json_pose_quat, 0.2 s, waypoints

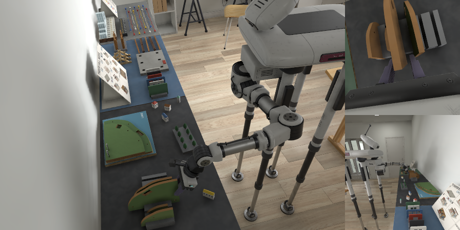R 640 423 110, 51 3 -86, 6 -100 0, 35. Base. Camera 637 1021 1084, -2 -74 -68, -99 10 -8
{"arm": {"position": [0.640, 0.423, 0.110], "rotation": [0.008, -0.963, -0.027, -0.266], "gripper": 0.035}, "base": [0.000, 0.000, 0.000]}

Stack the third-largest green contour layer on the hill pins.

{"arm": {"position": [0.640, 0.422, 0.109], "gripper": 0.000}}
